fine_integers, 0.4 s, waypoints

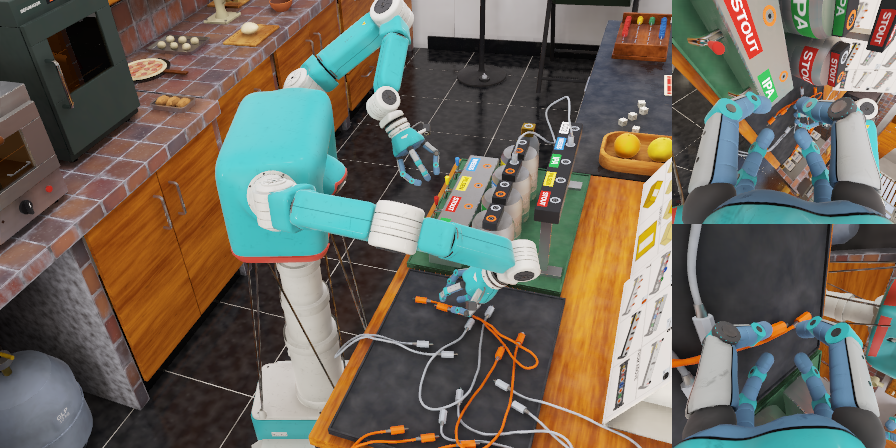R 421 -326 62, -64 27 -72, -17 87 47, 36, tips 0 -24 123, 25 0 123, 0 25 123, -25 0 123. L 374 -33 206, 47 -52 -71, 88 24 41, 36, tips 0 25 123, 25 0 123, 0 -24 123, -25 0 123. Base. Camera 364 -1470 1138, -13 80 -59, 99 8 -11
42054,-32593,6249,4266,-24082,-5345,3559,0,-2434,12283,2466,0,12307,0,2465,12281,-2464,0,12303,37355,-3275,20633,15684,17684,-1028,3599,0,2516,12313,2534,0,12310,0,-2423,12314,-2455,0,12298,0,0,0

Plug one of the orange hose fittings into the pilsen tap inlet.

40053,-30902,3621,3968,-24304,-5673,3574,0,-2378,12241,2419,0,12320,0,2482,12281,-2464,0,12254,37332,-3274,20641,15683,17683,-1026,3573,0,2499,12309,2551,0,12362,0,-2354,12334,-2444,0,12303,1,0,2
